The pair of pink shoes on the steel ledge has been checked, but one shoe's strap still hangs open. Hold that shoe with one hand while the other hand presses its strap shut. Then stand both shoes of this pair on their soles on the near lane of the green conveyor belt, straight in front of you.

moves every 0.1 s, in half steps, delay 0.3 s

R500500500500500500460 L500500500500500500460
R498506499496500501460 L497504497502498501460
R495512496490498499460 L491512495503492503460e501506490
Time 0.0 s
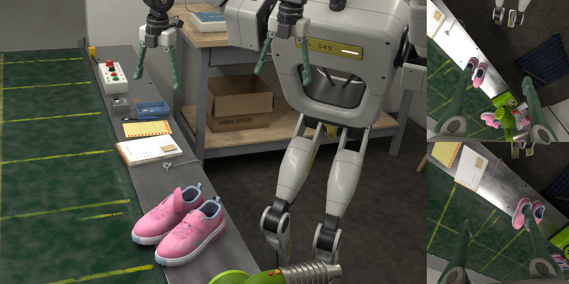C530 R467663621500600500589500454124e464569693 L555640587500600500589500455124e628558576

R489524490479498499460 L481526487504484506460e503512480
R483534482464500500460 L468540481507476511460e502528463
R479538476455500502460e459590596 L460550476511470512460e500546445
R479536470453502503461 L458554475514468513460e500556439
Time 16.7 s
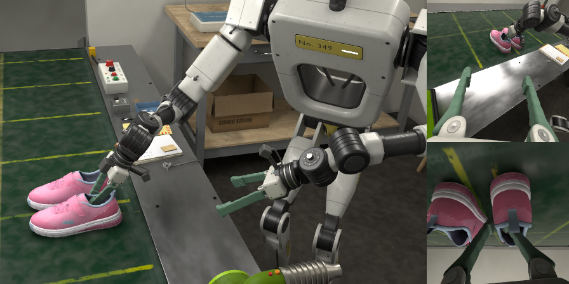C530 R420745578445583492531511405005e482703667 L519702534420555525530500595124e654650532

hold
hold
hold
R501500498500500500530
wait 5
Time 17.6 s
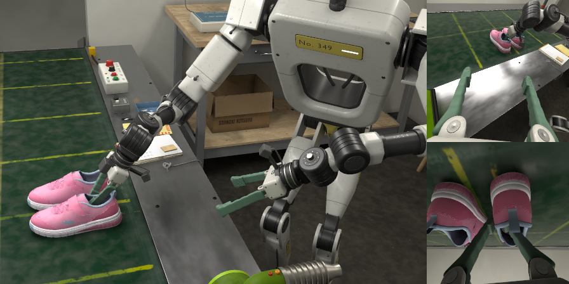C530 R420745578445583492531511405013e482703666 L519702534420555525530500595124e654650532

hold
hold
R504490501499500502500
R510474501497500508500
R519450500496498513500
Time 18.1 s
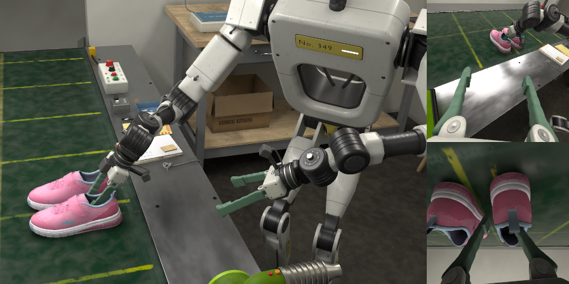C530 R420745578445583492531511406036e482703666 L519702534420555525530500595124e654650532

R527426501494498519500
R539412503493498521520
R551412507495498521500e477486518
R563424513496498518540e485492512
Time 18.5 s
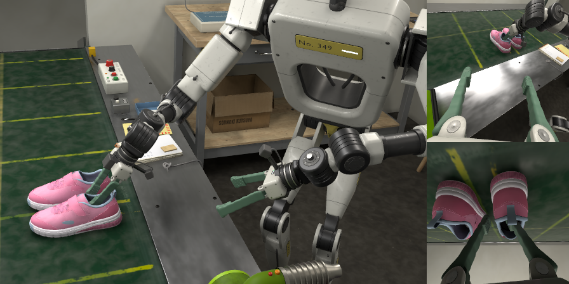C530 R423737578440579490531511406036e479702671 L519702534420555525530500595124e654650532

R575438521496500511540
R575454523497500508540
R561470520501500504540
R538482513501500503540
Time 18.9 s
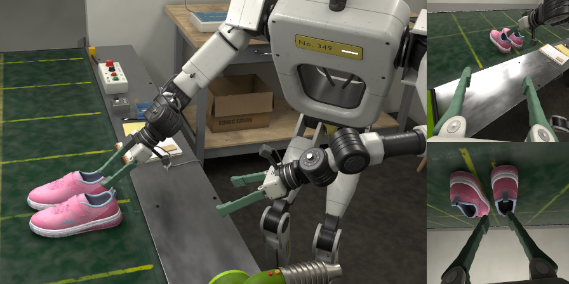C530 R435720580429569485531511406055e476700674 L519702534420555525530500595124e654650532

R517494506500500500533
R504498501
hold
hold
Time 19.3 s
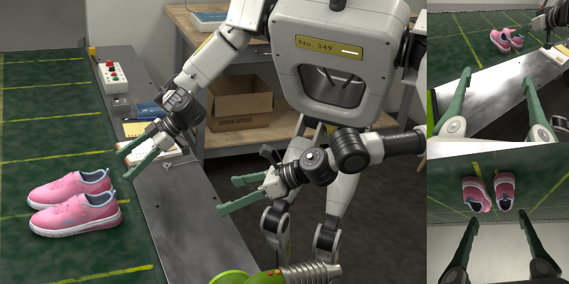C530 R447714583427567484531511406112e476700675 L519702534420555525530500595124e654650532

hold
hold
hold
hold
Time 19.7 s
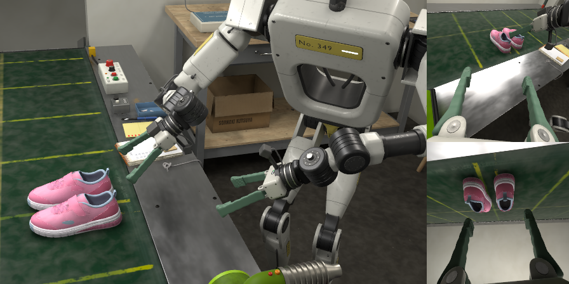C530 R447713584427567484531511406124e476701675 L519702534420555525530500596124e654650532

hold
hold
hold
hold
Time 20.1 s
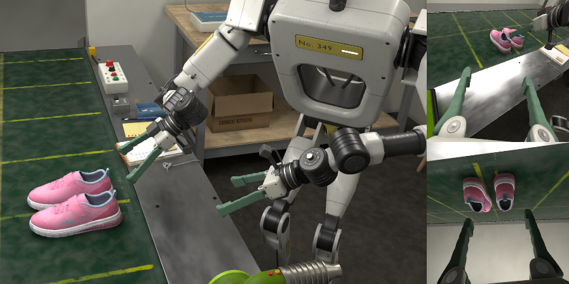C530 R447713584427567484531511406124e476701675 L519702534420555525530500596124e654650532

hold
hold
hold
hold
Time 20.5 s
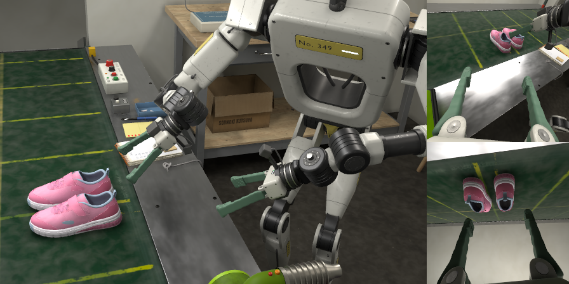C530 R447713584427567484531511406124e476701675 L519702534420555525530500596124e654650532

done
